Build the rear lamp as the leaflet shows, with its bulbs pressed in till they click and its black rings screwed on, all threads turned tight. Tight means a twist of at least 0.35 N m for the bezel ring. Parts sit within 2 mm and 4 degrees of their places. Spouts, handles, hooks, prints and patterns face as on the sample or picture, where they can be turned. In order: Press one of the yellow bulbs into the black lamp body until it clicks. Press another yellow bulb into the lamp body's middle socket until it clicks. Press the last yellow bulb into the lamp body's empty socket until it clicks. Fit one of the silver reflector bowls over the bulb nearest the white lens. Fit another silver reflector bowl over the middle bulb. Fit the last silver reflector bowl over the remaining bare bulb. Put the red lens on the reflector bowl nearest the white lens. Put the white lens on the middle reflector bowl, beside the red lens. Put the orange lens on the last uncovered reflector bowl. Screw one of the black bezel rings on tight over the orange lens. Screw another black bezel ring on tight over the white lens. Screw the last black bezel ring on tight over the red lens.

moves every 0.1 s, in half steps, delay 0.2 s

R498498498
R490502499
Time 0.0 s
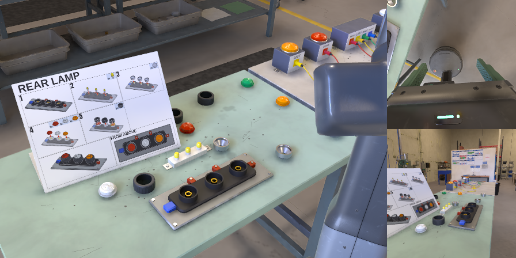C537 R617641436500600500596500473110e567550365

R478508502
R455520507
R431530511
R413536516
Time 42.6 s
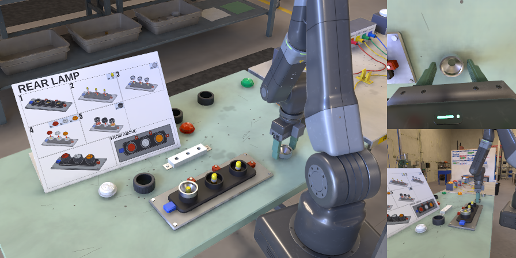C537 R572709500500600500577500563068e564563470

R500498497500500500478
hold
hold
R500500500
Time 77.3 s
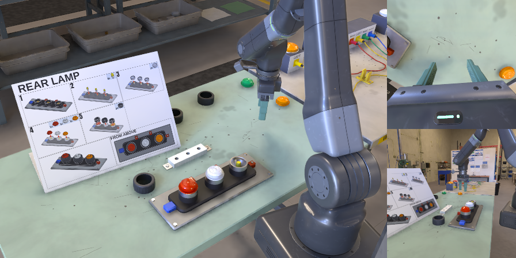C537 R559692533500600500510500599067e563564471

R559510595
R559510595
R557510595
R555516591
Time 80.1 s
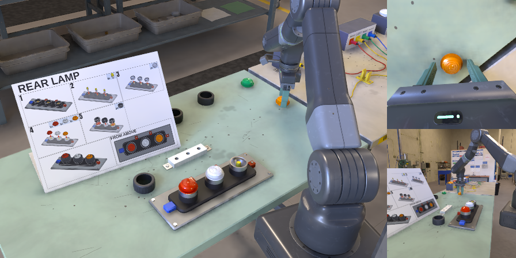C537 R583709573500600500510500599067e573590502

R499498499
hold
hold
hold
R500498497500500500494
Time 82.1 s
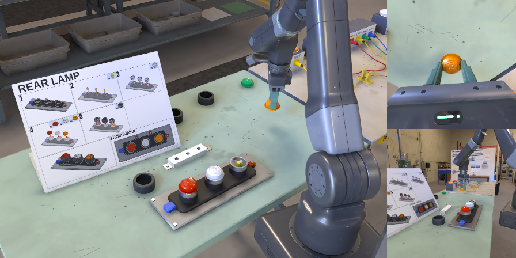C537 R564691535500600500510500599040e565564472

R452492402
R452494402
R452494402
R452492402
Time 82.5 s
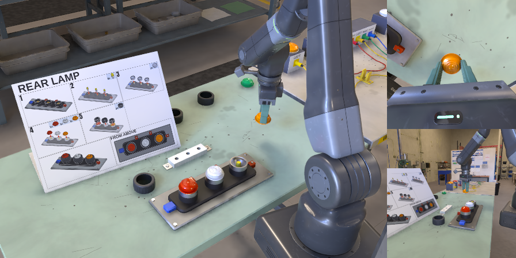C537 R554690514501600500510500599040e561558458

R453492403
R453494403
R453496403
R453502406
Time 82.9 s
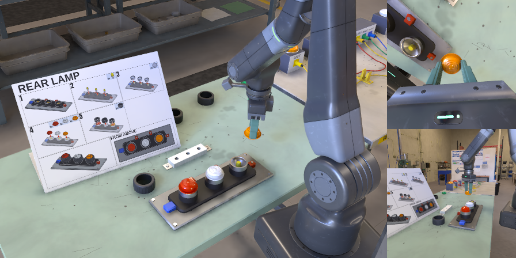C537 R543689493501600500510499599040e560553444

R458510415
R471518443
R485520470
R494514489
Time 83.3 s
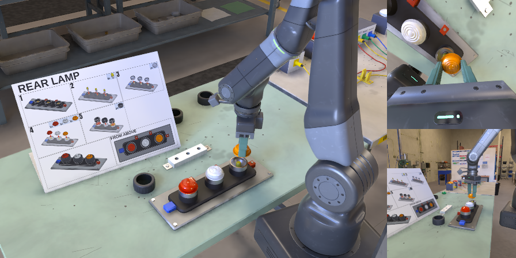C537 R535691476501600501510499599040e557552436

hold
hold
hold
hold
hold
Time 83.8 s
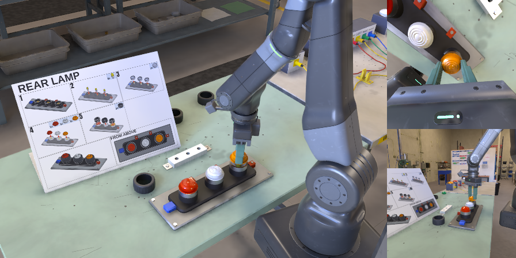C537 R534693474500600500510500599040e555552437

R503500500
R504502501
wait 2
R500498500
hold
R500504500
R500510500
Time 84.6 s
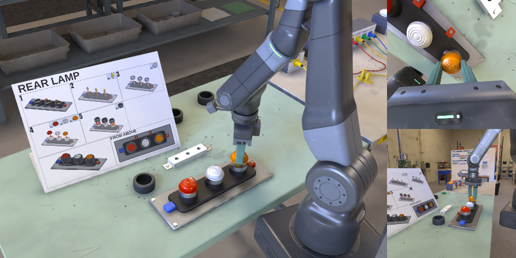C537 R534693475500600500510500599040e555552437

R501516499
R501516499
R501512499
hold
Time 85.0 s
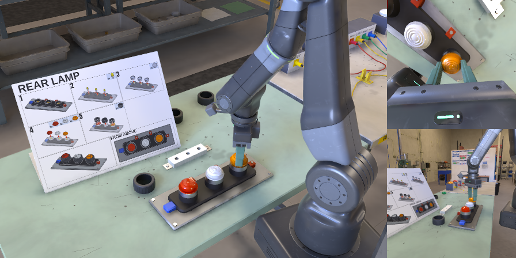C537 R534696475500600500510500599040e552554439

hold
R500502500501500501515
hold
hold
hold
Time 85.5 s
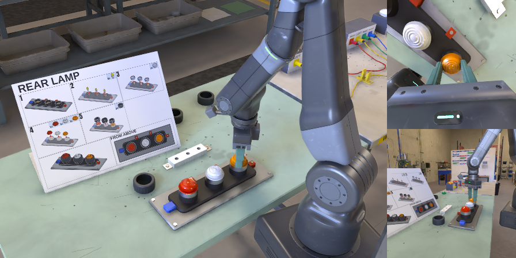C537 R534696474500600500510500599040e552554440

hold
hold
R503482500
R500466503
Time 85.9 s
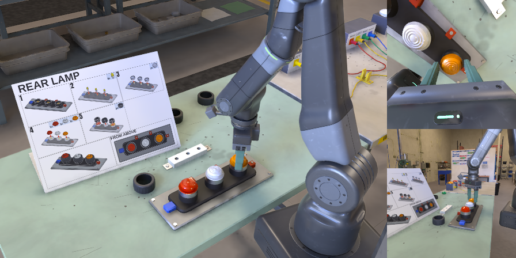C537 R534697475500600500510500599055e552554440

R492450515497494503500
R481444529496488507500
R466456555495480512500
R454474577494472516500
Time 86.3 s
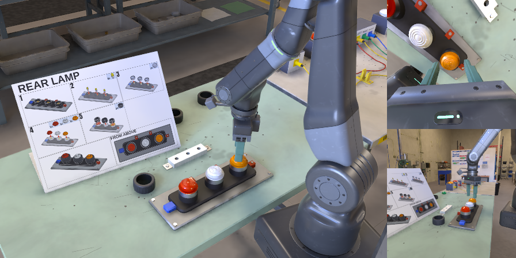C537 R532687478497600499506501600055e559551435

R446488589494466519500
R445496590495466520500
R445500590497468521500
R443502589497468521500
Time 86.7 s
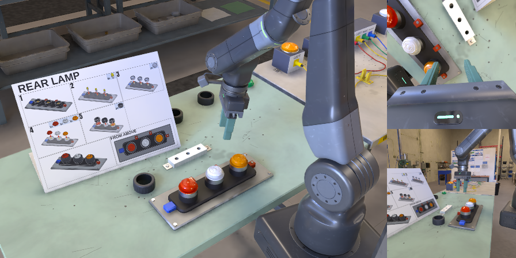C537 R521684495485599492483505598055e555554446

R442504590498470520500
R439508590499474518523
R437512589499478518500
R434518586499482516500
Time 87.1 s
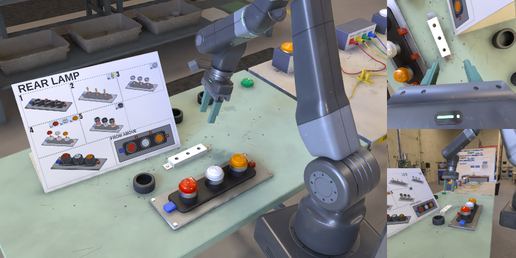C537 R508685515474595486461503592055e549563462

R434524584499486513500
R436530579498490509500
R438538574497494506500
R443542565499496504500
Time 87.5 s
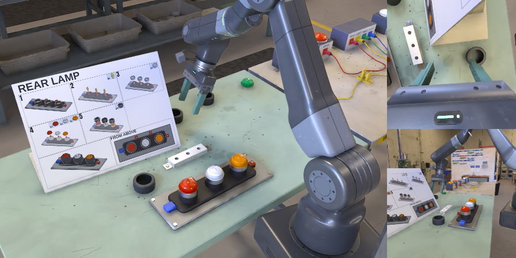C537 R494690534467592481451501587078e540576478

R461540543502498504500
R481532521500498503500
R496516504
hold
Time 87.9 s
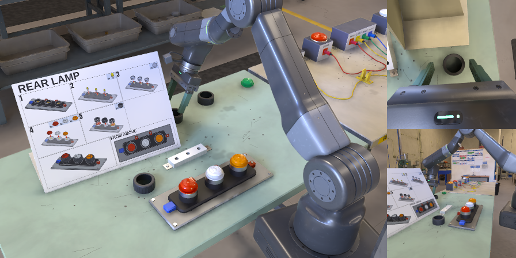C537 R485699544466591479448500586078e534588487

hold
R501498499
hold
R501506499
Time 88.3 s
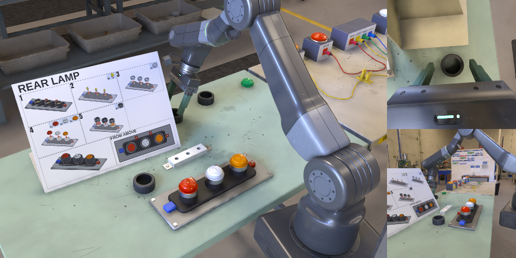C537 R485699544465591479448500586078e534589487

R501516499
R503526500
R501532501
R500532500501502501500
R501528499
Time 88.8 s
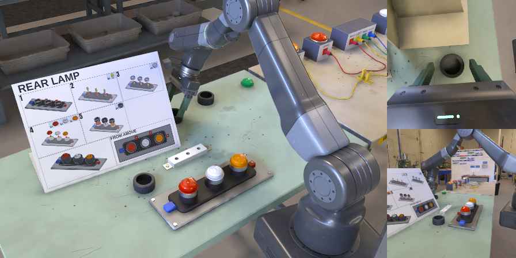C537 R485703544466591479448500585078e533592489

R503518497
hold
R501500499
hold
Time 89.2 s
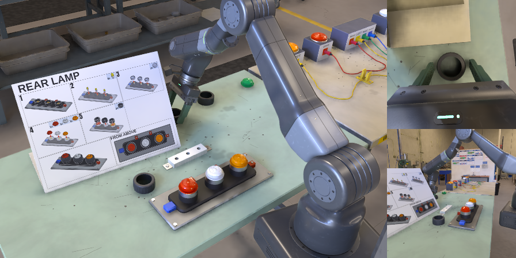C537 R485709544465591479449500586078e532594490

hold
R501498499500500500477
hold
hold
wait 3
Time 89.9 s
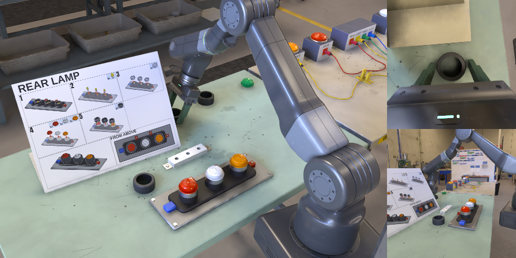C537 R485709544465591479449500586060e532594490

hold
R501498499500500500493
R501498499500500500504
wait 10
R501482499
R504464496
R511436485
R520418472
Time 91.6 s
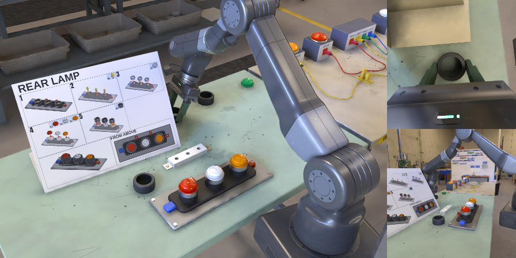C537 R485706544465591479449500586060e533592489

R536420452
R552438434
R562456421
R564470415
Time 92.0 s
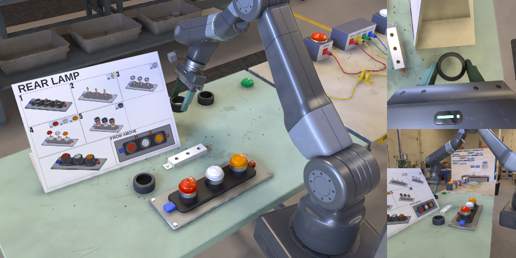C537 R492690535465591480449499586060e540577479

R564478412
R565484411
R565486411
R564488409
